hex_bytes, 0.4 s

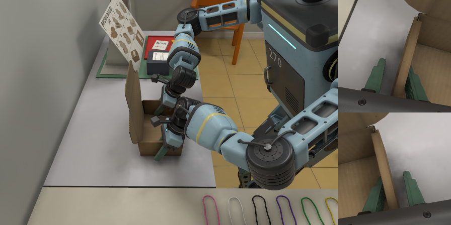R -43 712 800, -49 87 12, 4 -11 99, 30. L -35 710 564, -49 85 -17, -11 13 99, 31. Base. Camera 733, 1 67 74, 100 -1 0

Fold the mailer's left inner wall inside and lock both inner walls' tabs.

8288137BD800800800BB1800800800800800800BB0800800800
